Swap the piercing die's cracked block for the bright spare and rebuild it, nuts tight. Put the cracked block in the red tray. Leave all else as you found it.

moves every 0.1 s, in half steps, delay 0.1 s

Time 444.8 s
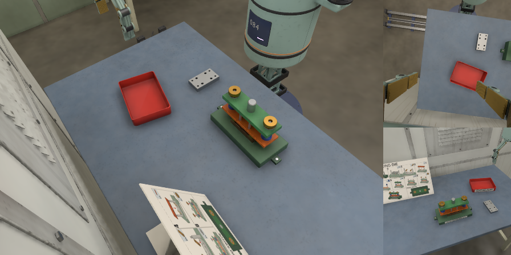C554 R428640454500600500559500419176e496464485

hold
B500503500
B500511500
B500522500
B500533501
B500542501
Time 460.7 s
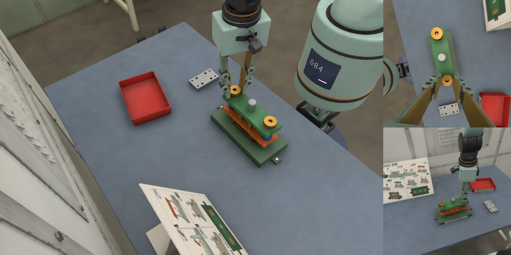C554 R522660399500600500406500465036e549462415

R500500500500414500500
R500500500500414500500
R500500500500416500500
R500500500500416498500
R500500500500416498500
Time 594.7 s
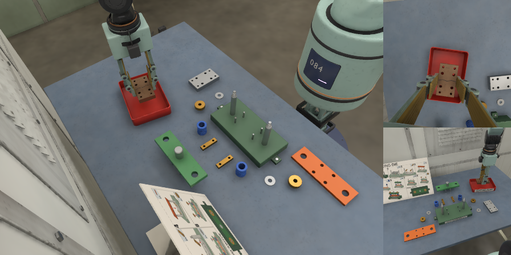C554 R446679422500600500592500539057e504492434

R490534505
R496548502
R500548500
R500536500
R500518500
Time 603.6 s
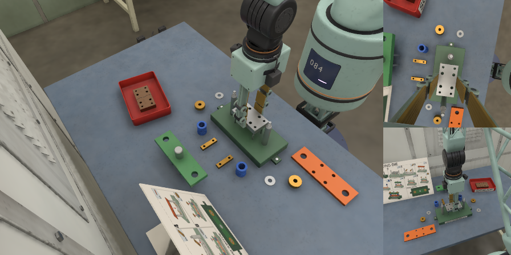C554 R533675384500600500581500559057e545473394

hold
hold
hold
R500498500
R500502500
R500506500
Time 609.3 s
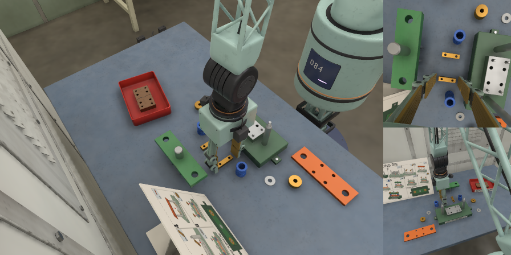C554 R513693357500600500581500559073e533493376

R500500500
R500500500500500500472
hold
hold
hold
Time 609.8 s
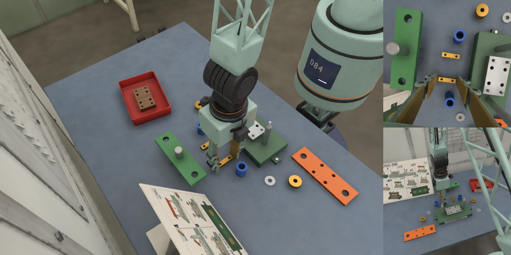C554 R513693357500600500581500559057e533493376

hold
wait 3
R500490500
R500476502
R503460510
R508454521
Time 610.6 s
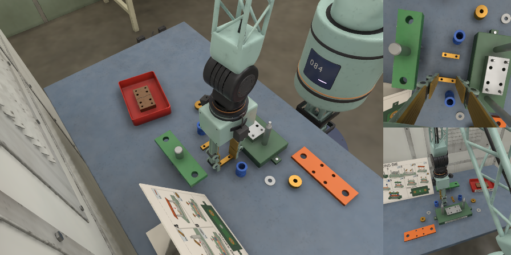C554 R513691357500600500581500559057e534492377

R524452538
R541454550
R560452552
R574452549
R579456542
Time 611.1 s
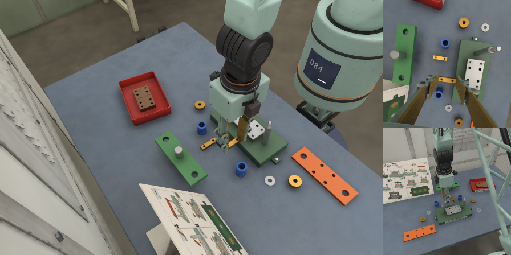C554 R523677368499600499581502559057e545476388

R576466536
R561490528
R543512522
R521526510
R509522505
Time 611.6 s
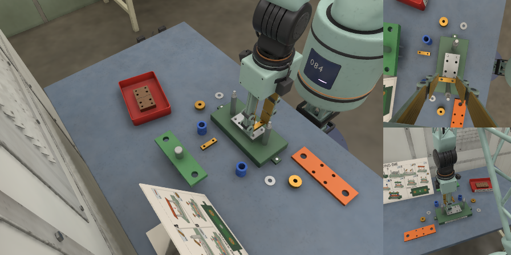C554 R538673376499600499580501559057e552472389

R502512500
hold
R502500500
hold
hold
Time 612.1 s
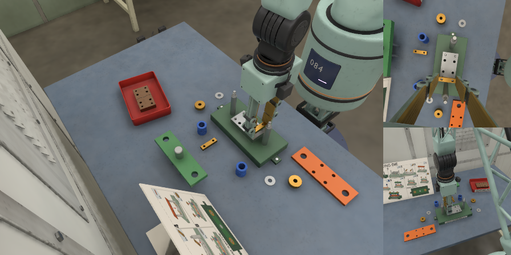C554 R539676376500600500581500559057e550474387

R500504500
R500508500
R500510500
R500510502
R500510500
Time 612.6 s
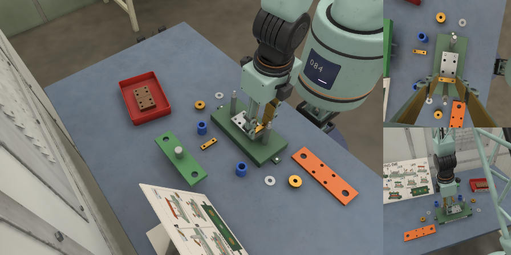C554 R539677376500600500581500559057e549476386

R500510500
R500510500
R500510500
R500510500
R500510500
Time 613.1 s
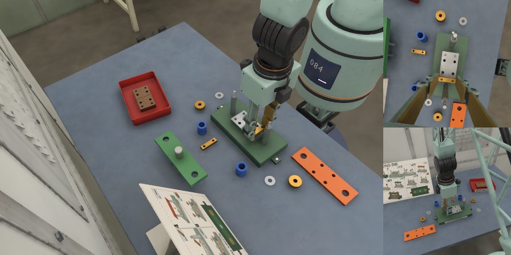C554 R539680376500600500581500559057e546478383

hold
hold
R500500500
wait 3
R500500500500500500516
hold
hold
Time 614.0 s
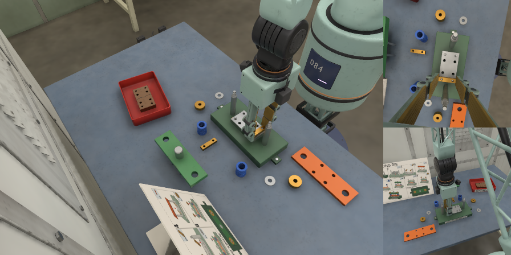C554 R539681376500600500581500559057e546479383

hold
hold
hold
hold
R500492500
R498480500
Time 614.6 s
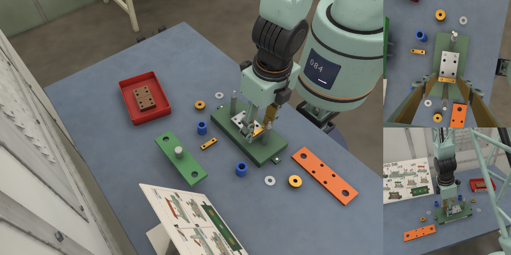C554 R539681376500600500581500559073e546479383

R492458501
R482442500498502500500
R458452498
R431476495500500500500
R407510492
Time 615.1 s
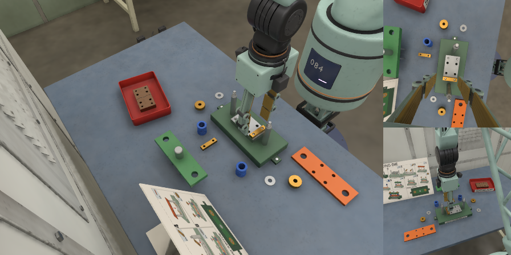C554 R531670376500600499581501559073e550470394

R401530492
R399546495
R401552492
R417550495
R435548497
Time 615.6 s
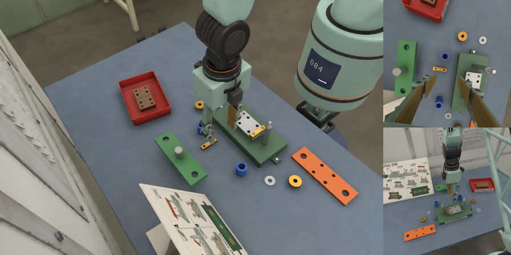C554 R507680374502600500581499559073e532482393

R462540500
R482530500
R494516499
hold
hold
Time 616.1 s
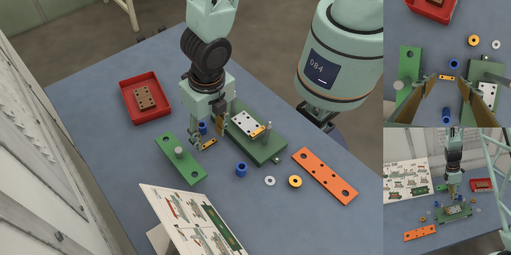C554 R501687374501600500581500559073e527488392

hold
R500508500500502502500
R498518500
R500526500
R500526500
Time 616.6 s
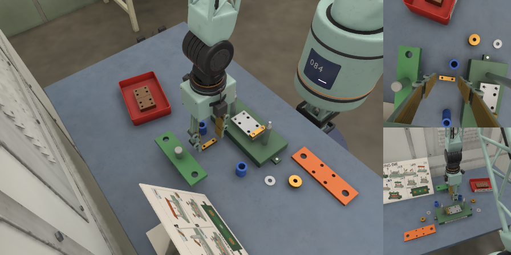C554 R501690374500600500581501558073e525491390

R500520500
R498512500
R500506500
hold
R500500500
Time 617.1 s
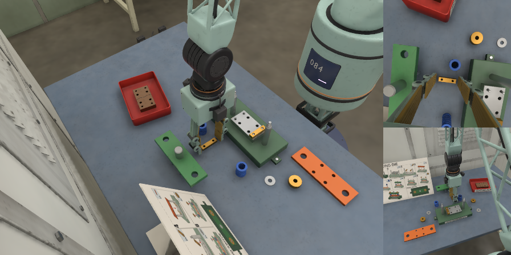C554 R501693374499600500581501558073e523493389

R500498500500500500473
hold
R500500500
hold
hold
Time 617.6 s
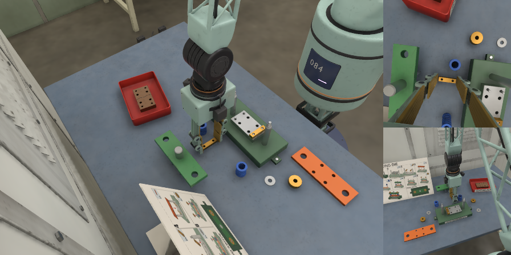C554 R501693374499600500581501558057e523493389

hold
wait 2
R500490500
R502476500
R510460499
R522454502
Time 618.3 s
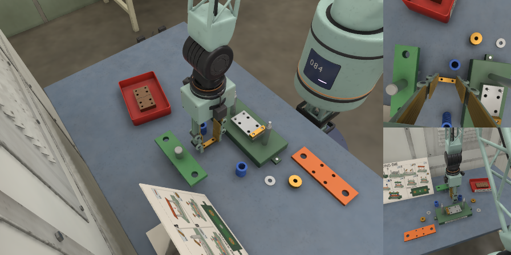C554 R501691374499600500581501558057e525491390

R543452512
R561452524
R569452541502498498500
R568452555
R563458564
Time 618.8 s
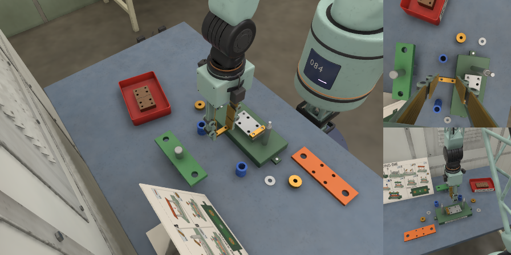C554 R515677380498600499581502559057e539476397

R557466562
R543490550
R532512535
R518526518
R507522507
